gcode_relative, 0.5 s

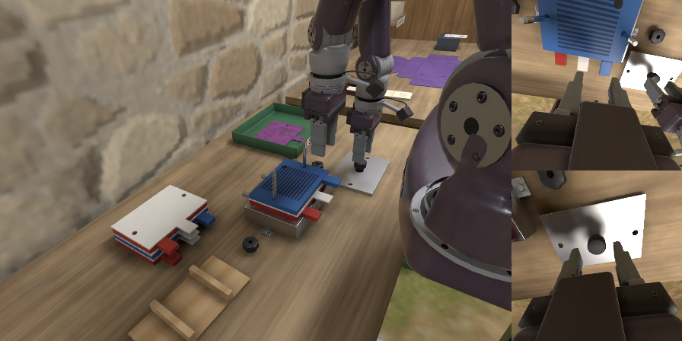R 294 -257 886, -1 0 -100, 1 -100 0, 50. L 332 -81 988, 0 0 -100, 1 -100 0, 41. Base. Camera 109 478 1324, 49 -67 -56, -83 -55 -6

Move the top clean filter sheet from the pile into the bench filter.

T1 G91 G1 X0.1 Y0.2 Z0.0
T2 G91 G1 X71.8 Y94.4 Z1.5
